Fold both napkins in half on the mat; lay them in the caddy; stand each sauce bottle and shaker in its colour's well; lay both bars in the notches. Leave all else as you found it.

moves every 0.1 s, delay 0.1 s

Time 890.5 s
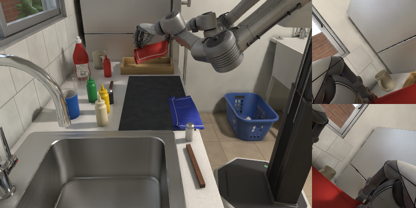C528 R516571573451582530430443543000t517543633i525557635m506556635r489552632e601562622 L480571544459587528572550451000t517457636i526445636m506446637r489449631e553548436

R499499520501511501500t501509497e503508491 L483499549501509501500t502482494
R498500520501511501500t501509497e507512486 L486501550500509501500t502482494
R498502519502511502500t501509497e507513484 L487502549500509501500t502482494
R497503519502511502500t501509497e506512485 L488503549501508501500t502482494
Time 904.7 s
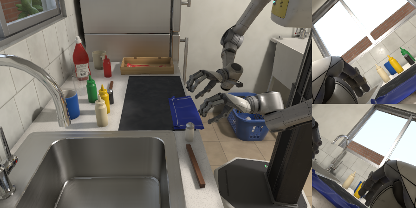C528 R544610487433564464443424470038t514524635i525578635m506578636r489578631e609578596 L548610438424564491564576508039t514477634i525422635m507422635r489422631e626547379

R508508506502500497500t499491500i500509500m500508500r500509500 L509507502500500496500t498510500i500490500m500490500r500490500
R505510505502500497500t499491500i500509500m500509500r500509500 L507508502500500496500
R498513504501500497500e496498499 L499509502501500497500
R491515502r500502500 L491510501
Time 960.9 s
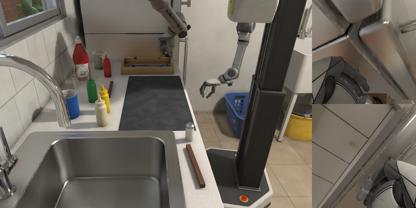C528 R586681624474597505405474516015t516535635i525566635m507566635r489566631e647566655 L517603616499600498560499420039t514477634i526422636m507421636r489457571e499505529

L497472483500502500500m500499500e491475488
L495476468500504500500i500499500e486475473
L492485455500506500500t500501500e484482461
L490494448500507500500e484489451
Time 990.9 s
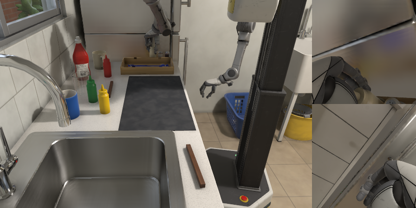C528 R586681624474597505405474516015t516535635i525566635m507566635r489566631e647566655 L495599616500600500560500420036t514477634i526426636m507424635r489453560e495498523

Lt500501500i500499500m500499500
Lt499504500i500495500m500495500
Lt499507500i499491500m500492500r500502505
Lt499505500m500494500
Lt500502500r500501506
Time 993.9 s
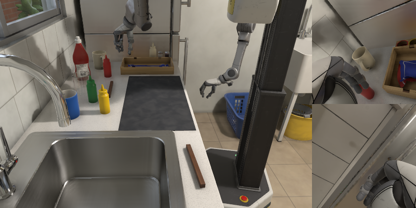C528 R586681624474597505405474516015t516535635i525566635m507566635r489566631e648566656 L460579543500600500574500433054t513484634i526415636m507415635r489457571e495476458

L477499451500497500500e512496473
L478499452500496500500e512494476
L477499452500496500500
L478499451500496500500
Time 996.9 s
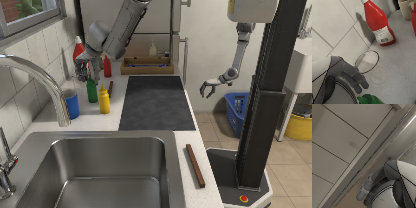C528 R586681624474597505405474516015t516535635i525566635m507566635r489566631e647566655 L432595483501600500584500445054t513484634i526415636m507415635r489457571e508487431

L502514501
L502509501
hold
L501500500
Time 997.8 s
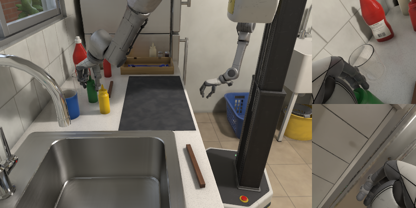C528 R586681624474597505405474516015t516535635i525566635m507566635r489566631e647566655 L432601484500600500584500446048t513481634i526418636m507417635r489457571e508495431

Lt501496500i500506500m500505500
Li500506500m500505500
Lt501497500i500506500m500505500
Lt499500500i500501500m500501500
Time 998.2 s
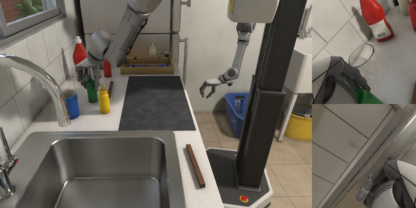C528 R586681624474597505405474516015t516535635i525566635m507566635r489566631e647566655 L432601484500600500584500446037t514477634i526425636m507423635r489457571e508495431

Lt501491499i499504499m500503499r500500499
Lt501483497i499507498m500506498r500500497
Lt502477494i499510497m500509496
Lt502479495r500500497
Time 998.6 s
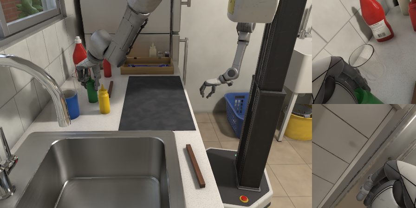C528 R586681624474597505405474516015t516535635i525566635m507566635r489566631e647566655 L432601484500600500584500446034t514476634i526426636m507425635r489457569e508495431

Lt502478495i499512497m499511497r500500497
Lt502479495r500500497
Lt502478495i498512497r500500497
Lt502478494r500499497
Lt502478494r500499497
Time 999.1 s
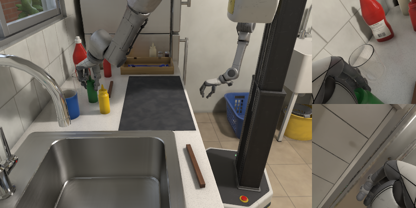C528 R586681624474597505405474516015t516535635i525566635m507566635r489566631e647566655 L432601484500600500584500446033t514475634i526427635m506425635r489457565e508495431

L501492500t502478494r500499497
L501481500t502478494r500499498
L505473509500501500500t502478494m500511496
L511472524500502500500t501478494r500498499
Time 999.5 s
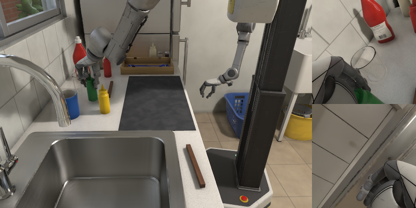C528 R586681624474597505405474516015t516535635i525566635m507566635r489566631e647566655 L431597483500600500584500446033t514475634i526427635m506425635r489455561e508491430

L516478537500503500500t501478494e492477513
L519488546500504500500t501478494e489488517
L520495549499504500500t501478494
L521497550500504499500t501478494
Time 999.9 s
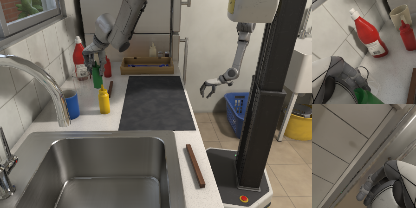C528 R586681624474597505405474516015t516535635i525566635m507566635r489566631e647566655 L437589498499600501581501442033t514475634i526427635m507425635r489453560e506483434

L521496550500504499500t501478494
L521496549500504500500t501478494
L521495550500504500500t501478494
L521496549500504500500t501478494e486501531
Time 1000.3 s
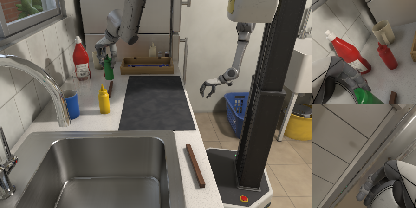C528 R586681624474597505405474516015t516535635i525566635m507566635r489566631e647566655 L446588520500600500578500437033t514475634i526427635m507425635r489453560e500483444

L522497549500504500500t501478494e487501531
L521496549501504500500t501478494e487500535
L521496549501504500500t501478494e488499537
L521496549500504500500t501478494e490504536
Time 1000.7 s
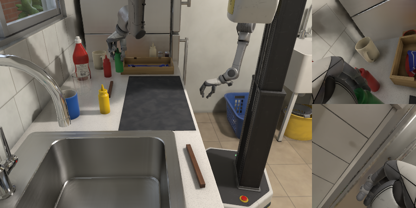C528 R586681624474597505405474516015t516535635i525566635m507566635r489566631e647566655 L454586542500600500574500433033t514475634i526427635m507425635r489453560e494483457

L521496549500504500500t501478494e491503539
L521495549500504501500t501478494e492499542
L521496549500504501500t501478494e494501541
L521497548501504500500t501478494e497505543
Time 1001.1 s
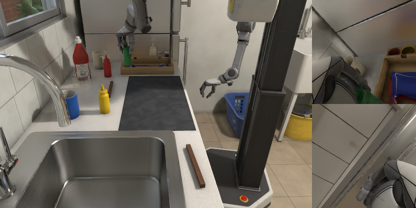C528 R586681624474597505405474516015t516535635i525566635m507566635r489566631e647566655 L463585565500600500570500428033t514475634i526427635m507425635r489453560e490483475

L521496549501504500500t501478494e499501544
L521495548500504500500t501478494
L521495548500504500500t501478494
L521495548501503501500t501478494
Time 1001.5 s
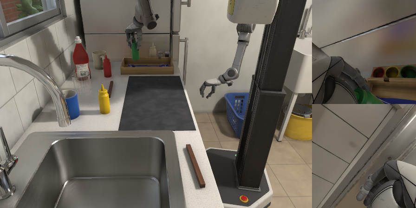C528 R586681624474597505405474516015t516535635i525566635m507566635r489566631e648567656 L472584587501600500565499424033t514475634i526427635m507425635r489453560e489483494

L521496547501503501500t501478494e507502544
L520496545501504500500t501478494e510499545
L516501535500503500500t501478494
L510509520500502501500t501478494
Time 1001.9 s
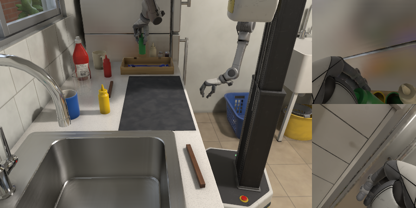C528 R586681624474596505405474516015t516535635i525566635m507566635r489566631e647566655 L480583608501600500561500421033t514475634i526427635m507425635r489453560e492483513

L504508508501501501500t501478494
L502505500t501478494
Lt500478494
Lt500478494
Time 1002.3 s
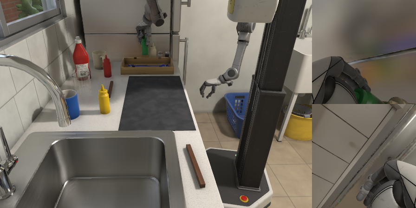C528 R586681624474597505405474516015t516535635i525566635m507566635r489566631e647566655 L482587614500600500560500420033t514475634i526427635m507425635r489453560e493487519

Lt500478494
Lt500478494
Lt500478494
L500498498t500478494
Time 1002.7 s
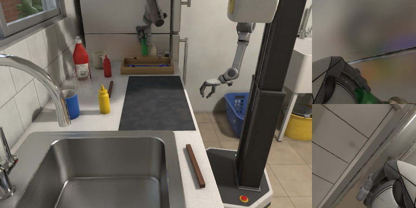C528 R586681624474597505405474516015t516535635i525566635m507566635r489566631e647566655 L483587614500600500560500420033t514475634i526427635m507425635r489453560e493487519

Lt500478494
Lt500478494
Lt500478494
Lt500478494
L501500499t500478494
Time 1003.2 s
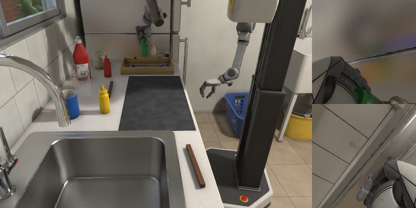C528 R586681624474597505405474516015t516535635i525566635m507566635r489566631e647566655 L482587614500600500560500420033t514475634i526427635m507425635r489453560e493487519

L500506501499500499500t500478494
L499511503t500478494
L500513503499500499500t500478494
L501513501t500478494
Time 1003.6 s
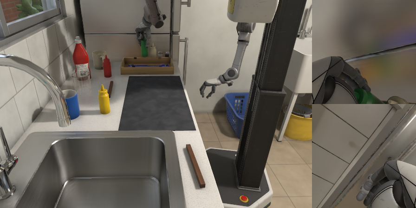C528 R586681624474597505405474516015t516535635i525566635m507566635r489566631e647566655 L482590615501600499560498420033t514475634i526427635m507425635r489453560e494489520

L501512499t500478494
L501511498t500478494
L501512498t500478494e502511504
L501512499t500478494
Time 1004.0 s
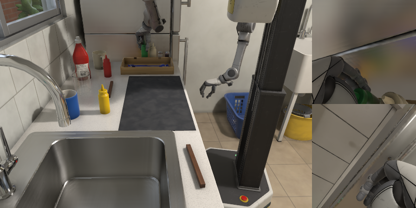C528 R586681624474597505405474516015t516535635i525566635m507566635r489566631e647566655 L482596615502600498560497420033t514475634i526427635m507425635r489453560e494494521

L501506499t500478494
Lt500478494
L501500498t500478494
Lt500478494
Lt500483496i499508498m500508498
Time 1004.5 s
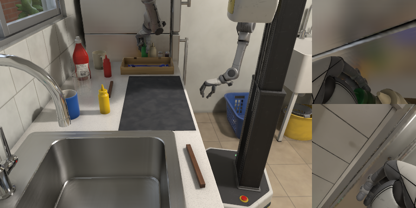C528 R586681624474597505405474516015t516535635i525566635m507566635r489566631e647566655 L482599615502600499560498420033t514476634i526427635m507425635r489453560e495497522

Lt500494499i500503499m500503499
Lt500501500i500499500m500499500
hold
Li500499500m500499500
Lt500500499i500499500m500499500
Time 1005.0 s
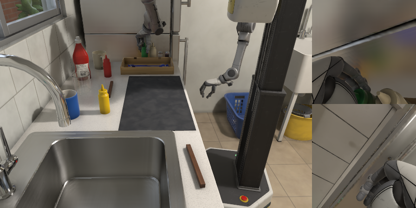C528 R586681624474597505405474516015t516535635i525566635m507566635r489566631e647566655 L482599615502600499560498420038t514478634i526425635m507424635r489453560e495497522

Lt500502500i500497500m500497500
Lt499506500i500492500m500493500r500501503
Lt499507500i500491500m500493500r500501506
L501499499t499503500r500501506
Lr500501506
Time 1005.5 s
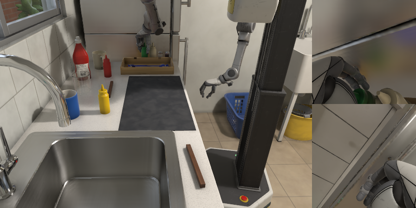C528 R586681624474597505405474516015t516535635i525566635m507566635r489566631e647566655 L482599615502600498560498420051t513484634i526417635m507417635r489454565e495497522

Lt500499500r500502504
Lr500502503
Lr500501502
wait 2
L501487499
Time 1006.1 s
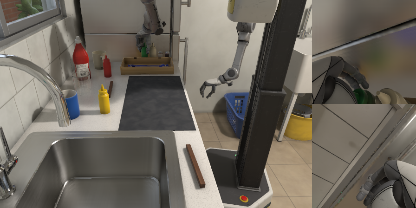C528 R586681624474597505405474516015t516535635i525566635m507566635r489566631e647566655 L482599615502600498560498420052t513483634i526415635m507416635r489457571e495497522

L500473498t500501500i500499500m500499500
L499461492
L499457484m500499500e496459488
L495467469e493466473
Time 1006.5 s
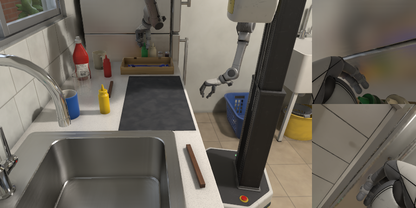C528 R586681624474597505405474516015t516535635i525566635m507566635r489566631e647566655 L482589614501600499560498420053t513484634i526415635m507415635r489457571e494489520

L491482455e491479461
L489493447e491489454
L489498444e493495452
L489500444500500500500e495498449
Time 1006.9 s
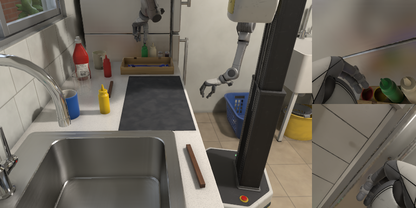C528 R586681624474597505405474516015t516535635i525566635m507566635r489566631e647566655 L478580597501600499560499420054t513484634i526415635m507415635r489457571e490479503

L489500446e498497450
L490500446e502496453
L490500446e505495453
L489499446e507496453
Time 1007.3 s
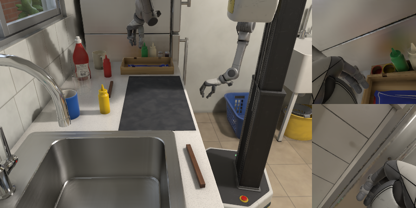C528 R586681624474597505405474516015t516535635i525566635m507566635r489566631e647566655 L473580574501600500560499420054t513484634i526415635m507415635r489457571e489478481

L489499445e509495454
L489500445e512495454
L489500446e514496457
L490499447500500500500e516495459
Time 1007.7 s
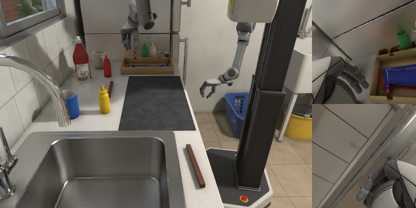C528 R586681624474597505405474516015t516535635i525566635m507566635r489566631e647566655 L468579550501600499560499420054t513484634i526415635m507415635r489457571e494476460

L489498447e517494463
L489500446e519494464
L489499446e520495466
L490499447e520494470
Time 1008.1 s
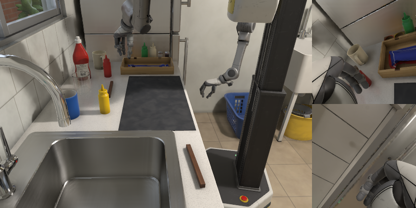C528 R586681624474597505405474516015t516535635i525566635m507566635r489566631e647566655 L463579527500600500560500420054t513484634i526415635m507415635r489457571e502474442

L490499447500500500500e520493473
L489499447
L489499448
L489500448
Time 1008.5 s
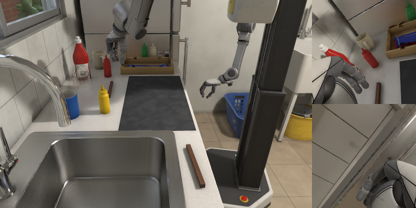C528 R586681624474597505405474516015t516535635i525566635m507566635r489566631e647566656 L459579503500600500560500420054t513484634i526415635m507415635r489457571e512472428

L489499447500500500500
L489499447
L490499448
L490499449
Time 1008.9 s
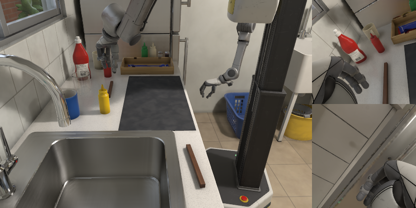C528 R586681624474597505405474516015t516535635i525566635m507566635r489566631e647566656 L454579480500600500560500420054t513484634i526415635m507415635r489457571e520471420

L491499454
L494504468e507511491
L497508482e504515493
L499506491e500509498
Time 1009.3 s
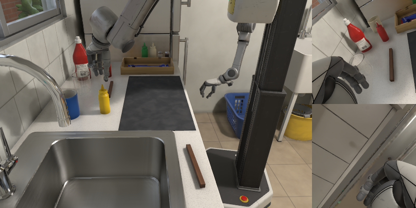C528 R586681624474597505405474516015t516535635i525566635m507566635r489566631e647566655 L450580461500600500560500420054t513484634i526415635m507415635r489457571e524473416

Le499501501
hold
hold
hold
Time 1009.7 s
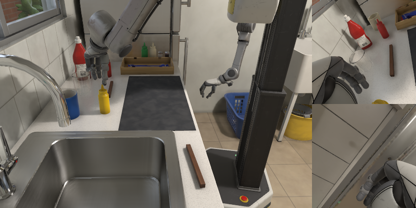C528 R586681624474597505405474516015t516535635i525566635m507566635r489566631e647566656 L449581458500600500560500420054t513484634i526415635m507415635r489457571e524475416

hold
L501499501
L501499502
L502499502
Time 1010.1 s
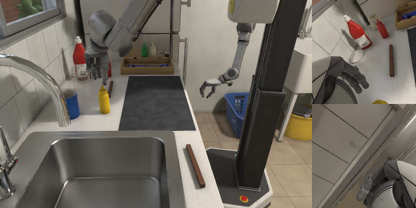C528 R586681624474597505405474516015t516535635i525566635m507566635r489566631e647566656 L449581458500600500560500420054t513484634i526415635m507415635r489457571e524475416

hold
hold
hold
L501508501
L501517502
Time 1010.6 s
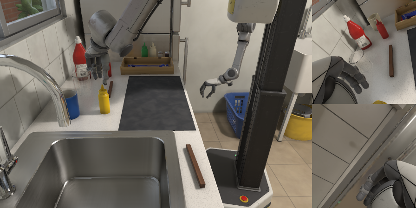C528 R586681624474597505405474516015t516535635i525566635m507566635r489566631e647566656 L450581459500600500560500420054t513484634i526415635m507415635r489457571e524475416

L500525502
L500529502
L501527501
L502522501
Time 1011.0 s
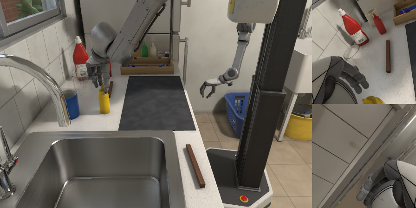C528 R586681624474597505405474516015t516535635i525566635m507566635r489566631e648566656 L449592460501600500560499420054t513484634i526415635m507415635r489457571e522483416

L502517501
L502512500
L501506500
hold
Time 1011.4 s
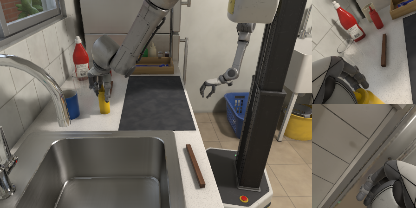C528 R586681624474597505405474516015t516535635i525566635m507566635r489566631e648566656 L449600459501600500560500420054t513484634i526415635m507415635r489457571e521490417

hold
Lt500498500i500502500m500502500
Lt501495500i500505500m500505500
Li500505500m500505500
Lt501496500i500505500m500505500
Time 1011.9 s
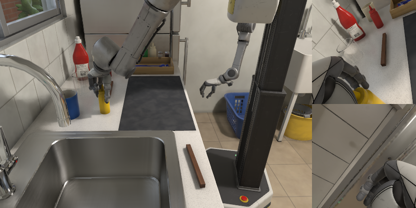C528 R586681624474597505405474516015t516535635i525566635m507566635r489566631e647566656 L449601460500600500560500420049t513482634i526417635m507417635r489457571e521491417

Lt501496500i500505500m500505500
Li500505500m500505500
Lt501497500i500505500m500505500
Lt501497500i500505500m500502500
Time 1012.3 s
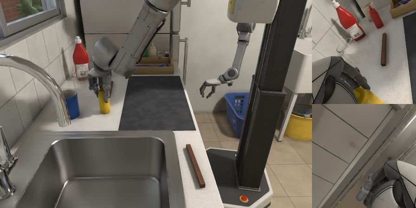C528 R586681624474597505405474516015t516535635i525566635m507566635r489566631e647566656 L449601459500600500560500420038t514477634i526424635m507423635r489457571e521491417

Lt499500500i499501500
Lt501492499i499503499m500504499r500500499
Lt501483496i499507498m500508497r500500497
Lt502478494i499510497m500510496
Lt501479495r500500497
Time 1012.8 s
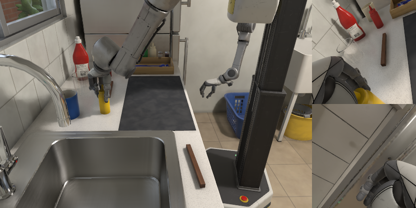C528 R586681624474597505405474516015t516535635i525566635m507566635r489566631e647566656 L449601459500600500560500420035t514476634i526426635m507425635r489457570e521491417

Lt501479495i498511497m499511496r500500497
Lt501479495r500500497
Lt501479495r500500497
Lt501479495m500510497r500499497
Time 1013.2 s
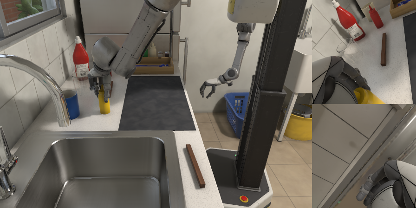C528 R586681624474597505405474516015t516535635i525566635m507566635r489566631e648566656 L449601459500600500560500420033t514476634i525426635m506426635r489457565e521491417

L502496501t501479495r500499497
L501486501t501479495
L501476503t501479495r500499498
L504472518t501479495
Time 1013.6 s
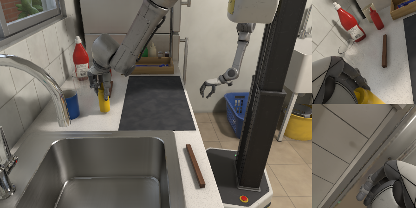C528 R586681624474597505405474516015t516535635i525566635m507566635r489566631e648566656 L449597460500600500560500420033t514476634i525426635m506426635r489456562e521489416

L507474535t501479495r500499499
L508483547t501479495r500498499
L508492553t501479495
L508496555t501479495
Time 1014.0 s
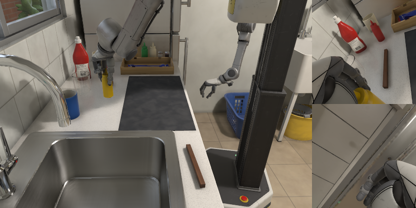C528 R586681624474597505405474516015t516535635i525566635m507566635r489566631e648566656 L452589476500600500560500420033t514476634i525426635m506426635r489453560e520481419

L509497555t500479495
L509496554t500479495i499511498
L510496553t500479495
L509496554t500479495
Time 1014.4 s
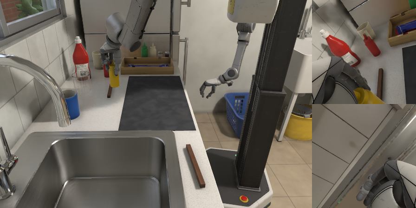C528 R586681624474597505405474516015t516535635i525566635m507566635r489566631e647566656 L455588500500600500560499420033t514475634i526426635m507426635r489453560e511480427

L509496555t500479495
L509496555t500479495
L509496554t500479495
L509496553t500479495
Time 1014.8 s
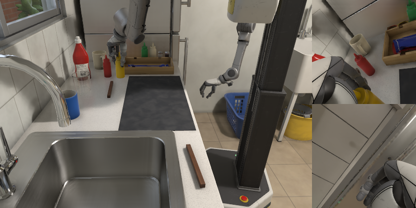C528 R586681624474597505405474516015t516535635i525566635m507566635r489566631e648566655 L458587524501600500560499420033t514475634i526426636m507426635r489453560e502481440

L509496553501500501500t500479495
L509496554t500479495
L509496554t500479495
L509496553t500479495e487500546
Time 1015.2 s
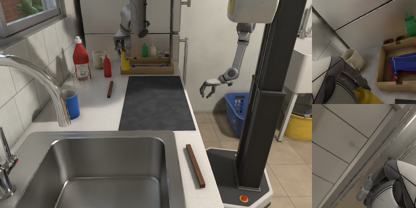C528 R586681624474597505405474516015t516535635i525566635m507566635r489566631e648566656 L461586548500600500560500420033t514475634i526426636m507426635r489453560e495484456

Re498500500 L509496553t500479495
L509495553t500479495
L509495553t500479495
L509497553t499479495
